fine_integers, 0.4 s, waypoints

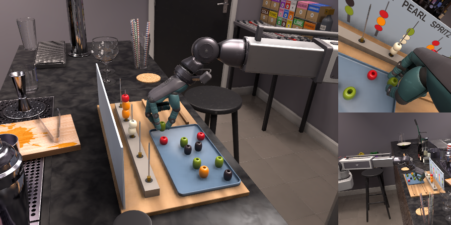R 694 -386 49, 6 13 -99, 90 -44 0, 12, tips 15 33 122, 24 58 122, 6 61 123, -8 30 74, -17 31 66. Base. Camera 1088 220 471, -50 -73 -47, -84 55 4
69409,-38605,4898,-25997,-16145,-1891,1174,1523,3292,12181,2361,5823,12200,596,6109,12306,-831,3034,7439,-1695,3059,6562,0,0,0

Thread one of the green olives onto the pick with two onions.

72690,-38701,11815,-25988,-16205,-1960,0,1586,4040,11962,2276,5424,12096,592,5679,12139,-829,2897,6919,-1587,3009,6162,-43,-102,1
